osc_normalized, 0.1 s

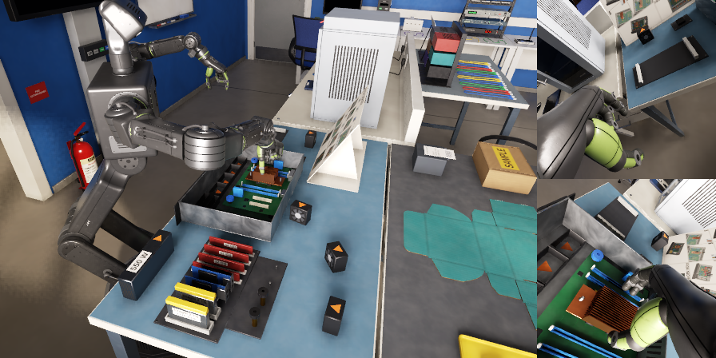R 464 -140 87, 1 0 -100, 51 86 0, 65, tips 15 7 124, 24 87 125, 6 87 125, -10 40 66, -21 39 60. L 348 401 192, 0 0 -100, -97 26 0, 37, tips 15 -11 124, 15 -83 125, 6 -44 74, -10 -40 66, -21 -39 59. Base. Camera 225 -1188 745, 19 81 -56, 98 -21 3

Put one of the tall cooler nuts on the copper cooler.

[-0.012, -0.037, 0.018, 0.000, 0.000, -0.014, 0.14, 0.000, 0.000, 0.000, 0.000, 0.000, 0.000, 0.000, 0.000, 0.000, 0.000, 0.000, 0.000, 0.000, 0.000, 0.000, 0.002, 0.001, -0.001, 0.000, 0.000, 0.000, 0.22, 0.000, 0.000, 0.000, 0.000, 0.000, 0.000, 0.000, 0.000, 0.000, 0.000, 0.000, 0.000, 0.000, 0.000, 0.000, 0.000, 0.000, 0.000]
